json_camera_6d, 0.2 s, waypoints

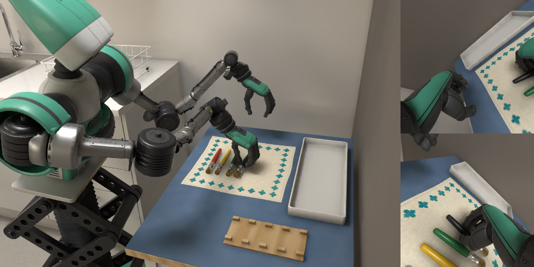R 155 88 1232, 7 87 49, 97 6 -23, 18, tips 16 27 125, 21 62 125, 3 59 125, -12 56 122, -28 57 109. L 213 -78 1338, 6 87 49, -93 -13 34, 44, tips 15 -18 124, 21 -76 125, 4 -76 125, -12 -77 122, -28 -79 109. Base. Camera 705, -6 -87 -49
{"right": {"position": [0.155, 0.088, 1.232], "rotation": [0.232, -0.490, 0.840, 0.971, 0.059, -0.234], "gripper": 0.018, "thumb": [0.016, 0.027, 0.125], "index": [0.021, 0.062, 0.125], "middle": [0.003, 0.059, 0.125], "ring": [-0.012, 0.056, 0.122], "little": [-0.028, 0.057, 0.109]}, "left": {"position": [0.213, -0.078, 1.338], "rotation": [-0.357, 0.473, -0.805, -0.932, -0.129, 0.337], "gripper": 0.044, "thumb": [0.015, -0.018, 0.124], "index": [0.021, -0.076, 0.125], "middle": [0.004, -0.076, 0.125], "ring": [-0.012, -0.077, 0.122], "little": [-0.028, -0.079, 0.109]}, "base": [0.000, 0.000, 0.000]}

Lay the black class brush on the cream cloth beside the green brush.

{"right": {"position": [0.147, 0.069, 1.219], "rotation": [0.231, -0.490, 0.840, 0.971, 0.058, -0.233], "gripper": 0.030, "thumb": [0.015, 0.020, 0.125], "index": [0.021, 0.070, 0.125], "middle": [0.003, 0.071, 0.125], "ring": [-0.012, 0.067, 0.122], "little": [-0.028, 0.069, 0.109]}, "left": {"position": [0.209, -0.076, 1.338], "rotation": [-0.357, 0.474, -0.805, -0.932, -0.129, 0.337], "gripper": 0.044, "thumb": [0.015, -0.017, 0.124], "index": [0.021, -0.076, 0.125], "middle": [0.004, -0.076, 0.125], "ring": [-0.012, -0.077, 0.122], "little": [-0.028, -0.079, 0.109]}, "base": [0.000, 0.000, 0.000]}
